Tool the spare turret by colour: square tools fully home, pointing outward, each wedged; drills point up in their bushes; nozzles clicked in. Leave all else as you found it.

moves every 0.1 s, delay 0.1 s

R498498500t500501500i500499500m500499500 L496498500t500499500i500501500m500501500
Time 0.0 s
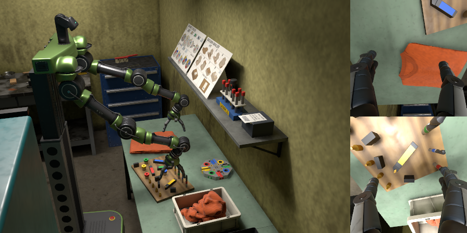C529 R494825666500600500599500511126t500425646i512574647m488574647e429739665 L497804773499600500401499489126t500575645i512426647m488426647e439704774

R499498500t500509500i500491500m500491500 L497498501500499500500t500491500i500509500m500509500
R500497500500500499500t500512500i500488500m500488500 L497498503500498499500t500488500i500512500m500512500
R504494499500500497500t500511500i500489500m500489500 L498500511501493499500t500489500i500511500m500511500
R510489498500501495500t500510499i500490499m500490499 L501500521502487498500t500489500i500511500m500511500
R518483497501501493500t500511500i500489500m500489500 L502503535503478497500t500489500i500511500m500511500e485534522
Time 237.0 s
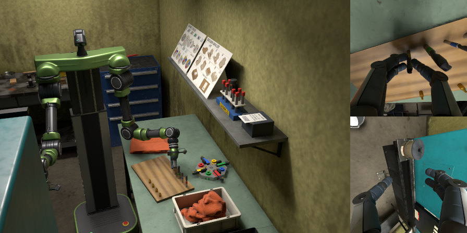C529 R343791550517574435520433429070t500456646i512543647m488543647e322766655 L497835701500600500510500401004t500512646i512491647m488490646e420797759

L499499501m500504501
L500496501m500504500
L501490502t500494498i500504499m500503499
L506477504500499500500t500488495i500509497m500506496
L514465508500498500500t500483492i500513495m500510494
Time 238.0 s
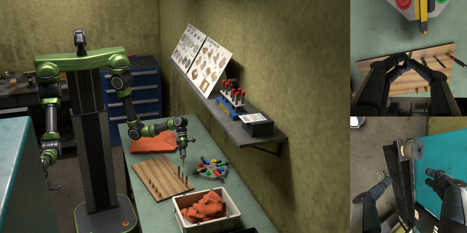C529 R343791550517574435520433429070t500456646i512543647m488543647e322766655 L514819710500600499521499402000t500508644i512490647m488500643e433795755

L574497537496487500500
L574498537495487500500
L572499537495487500500
L568499534495488500500
L560501530496489500500
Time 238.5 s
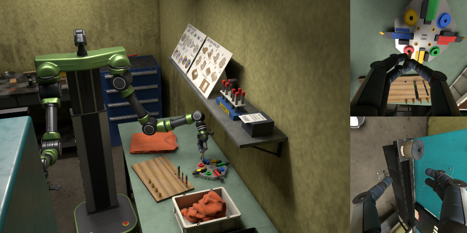C529 R343791550517574435520433429070t500456646i512543647m488543647e322766655 L545818724499600493538493408000t500508644i512490647m488500643e456786757

L545508523496492499500
L529515515497494499500t500490496i500517492
L513518507498497499500
L504515503
L500509501499500499500
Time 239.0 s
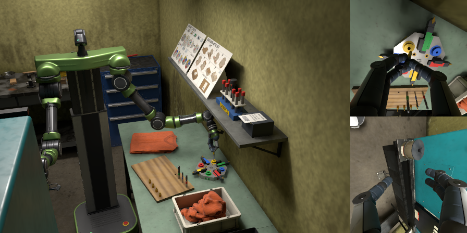C529 R343791550517574435520433429070t500456646i512543647m488543647e322766655 L564823733500599487549489414000t500508644i512490647m488500643e469778760

hold
hold
hold
L498499500
hold
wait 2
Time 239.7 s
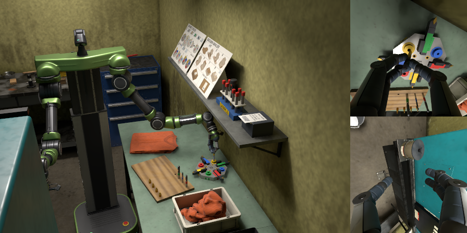C529 R343791550517574435520433429070t500456646i512543647m488543647e322766655 L564825733500599486549488414000t500508644i512490647m488500643e469778760

hold
hold
hold
L498498500t500491496i500518491m500505498
hold
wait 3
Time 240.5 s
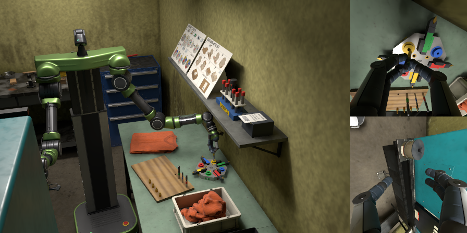C529 R343791550517574435520433429070t500456646i512543647m488543647e322766655 L564825733500599486549488414000t500508644i512490646m488500643e469778760

L498500501503499497500
L498501500506499495500
L498503500506499496500
L498503500
L498503501
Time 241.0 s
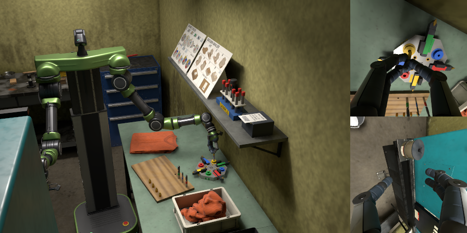C529 R343791550517574435520433429070t500456646i512543647m488543647e322766655 L564825733505600492549490414000t500508644i512490646m488500643e467780759

L498503502
L500499501
hold
hold
L499499500
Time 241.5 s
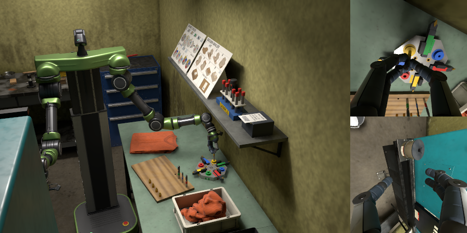C529 R343791550517574435520433429070t500456646i512543647m488543647e322766655 L564826733505600492550491414000t500508644i512491646m488500643e467780759

hold
hold
L498497501
hold
L498496500
L498496500
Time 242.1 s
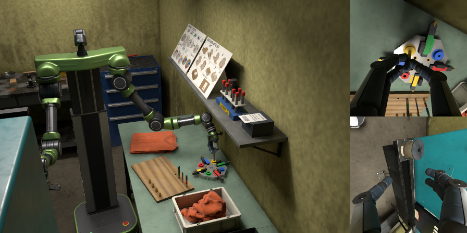C529 R343791550517574435520432429070t500456646i512543647m488543647e322766655 L564825733505600492550491414000t500508644i512491646m488500643e467780759

L498496500500500499500
L498496500t500491497i500518491
hold
hold
hold
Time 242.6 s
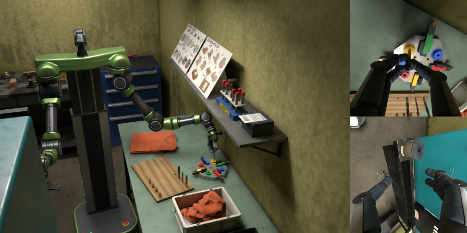C529 R343791550517574435520433429070t500456646i512543647m488543647e322766655 L564824733505600492550491414000t500509645i512491646m488501643e466780759

Lt500489495i500518491
hold
L498498501
hold
hold
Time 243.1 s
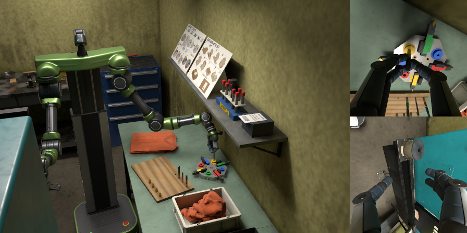C529 R343791550517574435520433429070t500456646i512543647m488543647e322766655 L564824733505600492550491414000t500509645i512491646m488501643e466780759

hold
L499499501499500500500
L499501502494501502500
L499503504489501503500
L499504504490501503500
L499504503
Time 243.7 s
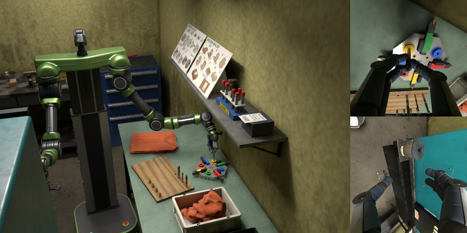C529 R343791550517574435520433429070t500456646i512543647m488543647e322766655 L563825733503599484549485414000t500509645i512491646m488501643e467780760

L499502501
L499500502
L499499503
hold
L499500502502500500500
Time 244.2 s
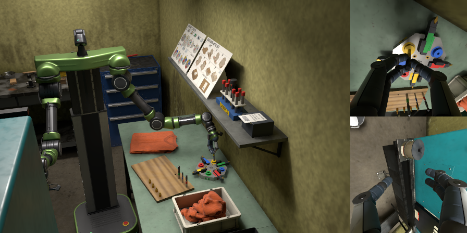C529 R343791550517574435520433429070t500456646i512543647m488543647e322766655 L564826734502598482549483414000t500509645i512491646m488501643e468779762

L499500500504500500500
L499500497507500500500
L498501494509500500500
L498502493511500500500
L499503493511500500500
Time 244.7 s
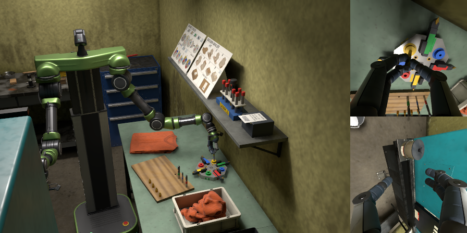C529 R343791550517574435520432429070t500456646i512543647m488543647e322766655 L564827733502599489549489413000t500509645i512491646m488501643e468779760

L499503493510500499500
L499504493508500500500
L498503494507500500500
L499503496505500500500
L498504497
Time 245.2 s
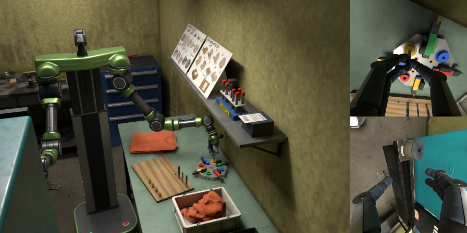C529 R343791550517574435520433429070t500456646i512543647m488543647e322766655 L564829730502600504549503413000t500509645i512491646m488501643e468779756

L499505499
L499505500
L499506500
L498506500
L498506500
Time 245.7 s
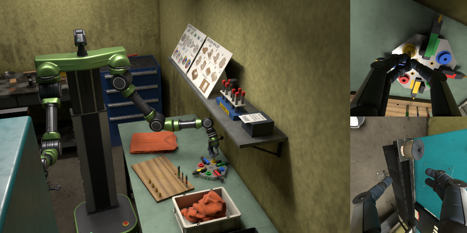C529 R343791550517574435520432429070t500456646i512543647m488543647e322766655 L564831730502600505549504413000t500509645i512491646m488501643e468778755

L498506501
L499506501
L499505501
L499503500
hold
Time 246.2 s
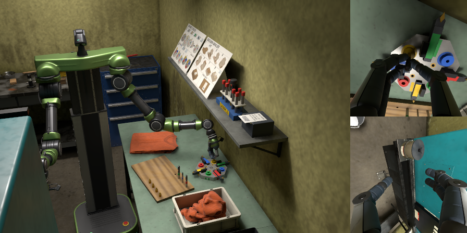C529 R343791550517574435520433429070t500456646i512543647m488543647e322766655 L564834730502600505549504413000t500509645i512491646m488501643e468778755

L499499501
L499499501
Lt500490496i500519490
hold
hold
hold
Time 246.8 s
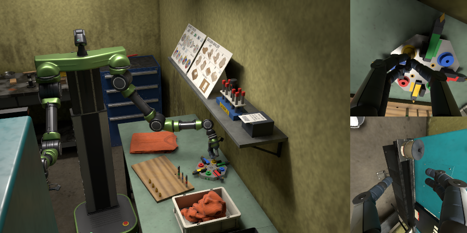C529 R343791550517574435520433429070t500456646i512543647m488543647e322766655 L564834730502600505549504413000t500509645i512491646m488501643e469778755

hold
L499501500
L499503500
hold
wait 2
L500499500
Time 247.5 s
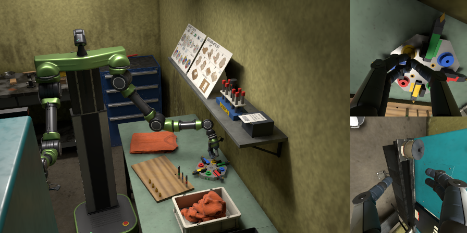C529 R343791550517574435520432429070t500456646i512543647m488543647e322766655 L564834730502600505549504413000t500509645i512492646m488501643e469778755

hold
hold
L499500501
hold
L499499501
hold
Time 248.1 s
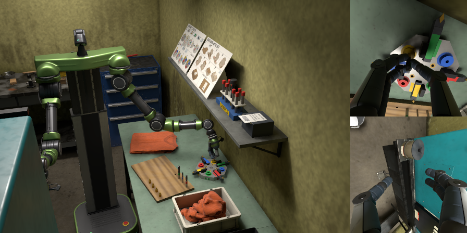C529 R343791550517574435520432429070t500456646i512543647m488543647e322766655 L564834730502600505549504413000t500509645i512492646m488501643e469778755

L499499500
hold
L499499501
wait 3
L498501500t500492497i500515493
L498502500t500497499i500506498m500501500
L498503501t500501500i500499500m500499500
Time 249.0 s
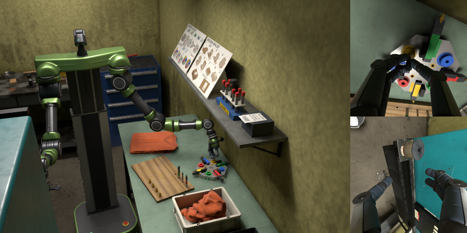C529 R343791550517574435520433429070t500456646i512543647m488543647e322766655 L564834730502600505549504413000t500509645i512492646m488501643e469778755

Lt500502500i500498500m500498500
L498502501t500503500i500497500m500497500
Lt500504500i500497500m500495500
Lt500507500i500493500m500488502
Lt500505500i500494500m500487502
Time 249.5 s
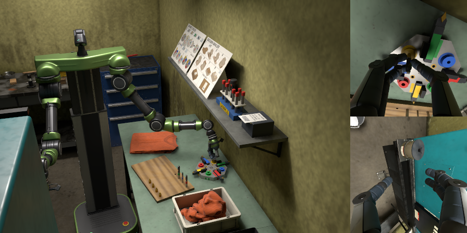C529 R343791550517574435520433429070t500456646i512543647m488543647e322766655 L564835730502600505549504413001t500512645i512489646m488499643e468778755

Li500497500m500489502
Lm500493502
L499498500
L499495500
L499490500
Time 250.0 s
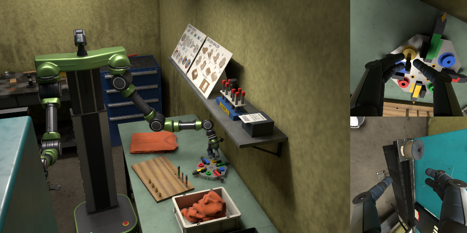C529 R343791550517574435520433429070t500456646i512543647m488543647e322766655 L564835730502600505549504413017t500518645i512483646m488484646e468778755

L498477500
L496464499
L489454495500502500500
L480453489500504500500
L464462478499507501500
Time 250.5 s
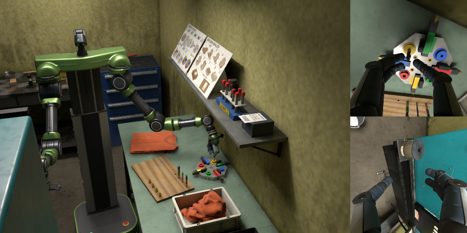C529 R343791550517574435520433429070t500456646i512543647m488543647e322766655 L563826729502600505549504413017t500518645i512483646m488484647e468779755

L450474469499509501500
L438487462498511502500
L433494458498512502500
L431498457498513502500
L430499456499513501500
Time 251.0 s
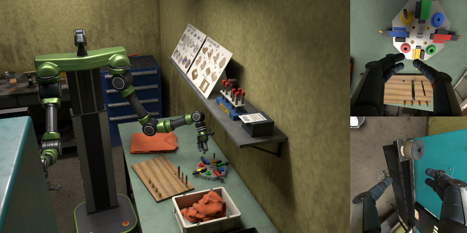C529 R343791550517574435520433429070t500456646i512543647m488543647e322766655 L541813715502600503536502407017t500518645i512484646m488484647e455786751

L430500457498513501500
L432500458498513501500
L440502462498511502500
L450505468499509502500
L466509479499506501500
